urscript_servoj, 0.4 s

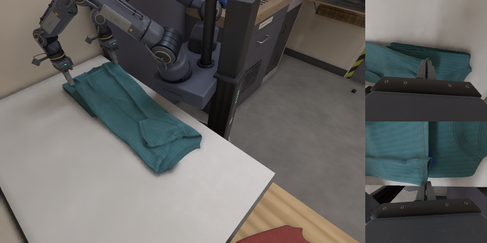R joints -32 71 16 68 -25 65 -20, 428 168 114, -17 3 -99, 96 -23 -17, 4. L joints 13 45 -14 78 -17 60 -116, 490 410 113, -17 5 -98, 96 -23 -18, 3. Torso joints 571. Base. Camera -379 855 756, 32 -58 -75, -87 -49 0
servoj([-0.5548, 1.2346, 0.2771, 1.1795, -0.4342, 1.1274, -0.3506]) # right
rq_move(247) # right
servoj([0.2200, 0.7787, -0.2448, 1.3619, -0.3052, 1.0466, -2.0205]) # left
rq_move(248) # left
set_torso([0.571])
set_base([0.000, 0.000, 0.0000])

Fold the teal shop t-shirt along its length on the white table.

servoj([-0.5725, 1.2493, 0.2829, 1.1629, -0.4345, 1.1377, -0.3553]) # right
rq_move(254) # right
servoj([0.2400, 0.7571, -0.2520, 1.3921, -0.3036, 1.0317, -2.0206]) # left
rq_move(251) # left
set_base([0.002, 0.003, -0.0254])
